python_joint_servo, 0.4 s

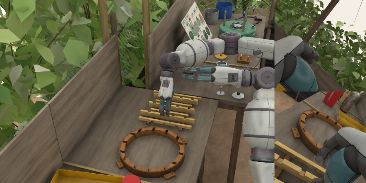R joints 115 42 -77 87 105 -62 -37, 819 -91 76, 1 6 -100, 23 97 6, 38, tips 21 29 153, 34 87 155, 9 88 154. L joints 89 37 -24 142 10 -92 112, 694 151 454, 81 -55 -19, -58 -76 -29, 119, tips 21 13 152, 30 -130 154, 6 -130 154. Torso joints 291. Camera 769 1303 1123, 12 -82 -55, -99 -11 -5
right.servo_j([2.001, 0.728, -1.337, 1.526, 1.835, -1.081, -0.647])
right.gripper.move(0.038)
right.move_thumb(0.021, 0.029, 0.153)
right.move_index(0.034, 0.087, 0.155)
right.move_middle(0.009, 0.088, 0.154)
left.servo_j([1.559, 0.643, -0.424, 2.470, 0.171, -1.608, 1.953])
left.gripper.move(0.119)
left.move_thumb(0.021, 0.013, 0.152)
left.move_index(0.030, -0.130, 0.154)
left.move_middle(0.006, -0.130, 0.154)
torso.move(0.291)

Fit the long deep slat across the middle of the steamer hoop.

right.servo_j([1.974, 0.734, -1.336, 1.521, 1.822, -1.064, -0.659])
right.gripper.move(0.025)
right.move_thumb(0.022, 0.035, 0.153)
right.move_index(0.034, 0.078, 0.155)
right.move_middle(0.009, 0.081, 0.154)
